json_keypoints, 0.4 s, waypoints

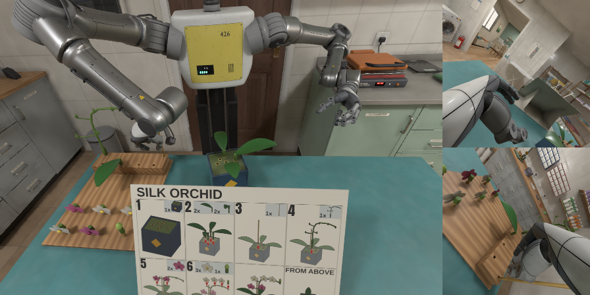R 421 -248 130, -41 1 -91, -4 -100 0, 11, tips 15 32 134, 16 70 135, 6 47 80, -11 44 71. L 423 352 200, 34 -90 -26, -93 -36 0, 61, tips 12 -12 134, 25 -90 135, 6 -89 135, -11 -44 71. Base. Camera 1025 -40 593, -78 4 -63, 8 100 -5
{"right": {"points": [470.1, -250.3, 238.9, 421.5, -233.2, 129.5, 420.1, -263.7, 129.6], "thumb": [15.5, 31.8, 134.3], "index": [16.3, 69.9, 135.0], "middle": [6.4, 47.2, 80.1], "ring": [-10.8, 43.6, 70.9]}, "left": {"points": [381.5, 460.8, 231.3, 384.8, 338.0, 200.2, 460.7, 366.9, 200.4], "thumb": [12.3, -12.1, 133.8], "index": [25.3, -89.8, 135.1], "middle": [6.4, -89.2, 134.8], "ring": [-10.6, -43.6, 71.0]}, "base": [0.0, 0.0, 0.000]}

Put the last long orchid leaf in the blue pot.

{"right": {"points": [455.4, -395.2, 192.0, 390.7, -369.2, 93.2, 385.8, -399.1, 93.1], "thumb": [15.1, 32.0, 134.2], "index": [16.2, 69.5, 135.1], "middle": [6.2, 47.4, 80.3], "ring": [-10.8, 44.0, 71.2]}, "left": {"points": [381.4, 460.2, 231.5, 384.7, 337.4, 200.4, 460.6, 366.3, 200.5], "thumb": [12.6, -11.8, 133.8], "index": [25.3, -89.9, 135.1], "middle": [6.4, -89.4, 134.8], "ring": [-10.6, -43.6, 71.1]}, "base": [0.0, -0.1, 0.000]}
